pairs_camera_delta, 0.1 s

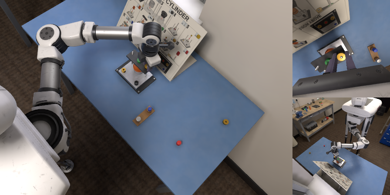R 6 -138 1031, -6 38 92, 44 84 -32, 24. Base. Camera 1021, 8 -38 -92

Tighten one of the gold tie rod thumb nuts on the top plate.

position x=-2 y=+0 z=-1 rotation rx=+0.7 ry=-6.1 rz=-13.3 grip=+15 | base forward=+0 left=+0 turn_left=+0.0
